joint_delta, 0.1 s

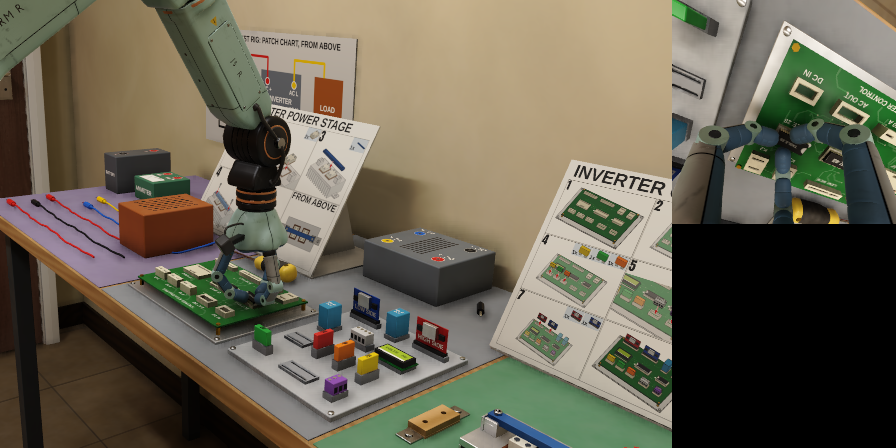R joints -9 38 100 -2 34 -76, 485 78 27, 0 0 -100, 6 100 0, 16, tips 0 -15 131, 15 7 133, -14 7 132. Torso joints 268. Base. Camera -107 -766 451, 64 72 -28, 75 -65 5

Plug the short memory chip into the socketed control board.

R500495500499505501485t500501499i495499497m505499497 B500500500
